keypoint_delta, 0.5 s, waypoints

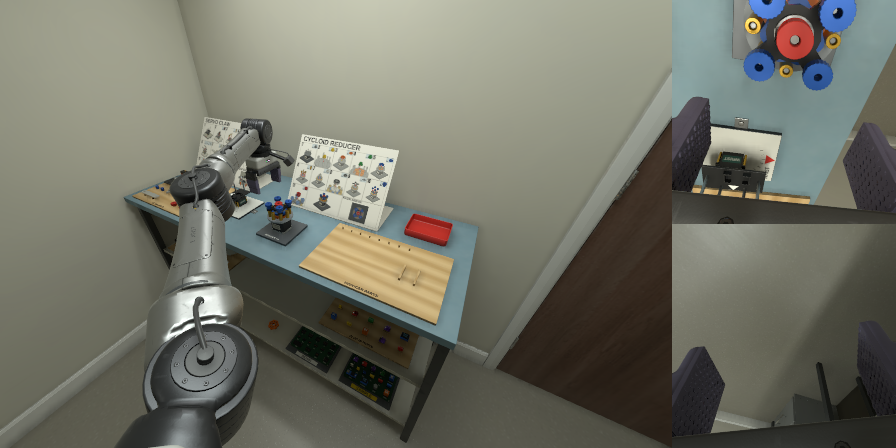R 261 287 -490, 0 100 0, 10 0 -99, 94. L -239 392 801, 0 100 0, -49 0 -87, 94. Base. Head 84 35. Camera 579, 0 57 82, 100 0 0

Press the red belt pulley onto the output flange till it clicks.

done
